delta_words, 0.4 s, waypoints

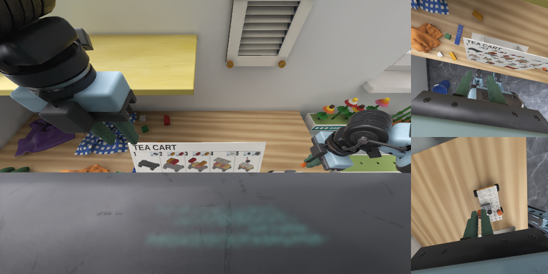R 378 468 193, 0 100 1, -4 1 -100, 8. L -162 221 143, 0 100 0, 100 0 0, 35. Base. Head 0 57. Camera 623, 0 84 55, 100 0 0

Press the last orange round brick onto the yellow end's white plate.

R right 1 down 50 near 54 tipnear 1 ccw 2 close 8 L right 0 tipaway 0 B500500500 E500499
